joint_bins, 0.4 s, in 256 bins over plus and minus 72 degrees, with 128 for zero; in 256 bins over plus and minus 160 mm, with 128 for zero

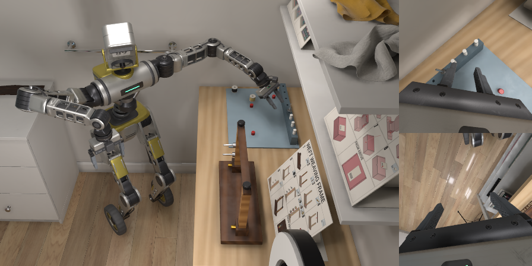R joints -24 129 35 112 -55 81 -140, 376 -275 272, 0 0 -100, 0 100 0, 110. L joints 85 92 -86 88 -107 50 -3, 473 615 176, 61 27 -75, 2 -95 -32, 41. Torso joints 386. Base. Camera 1466 -664 1437, -58 45 -68, 62 79 0

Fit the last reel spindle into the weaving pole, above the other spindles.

128 128 128 128 128 128 128 255 124 124 128 95 159 118 119 96 128 128 128 128
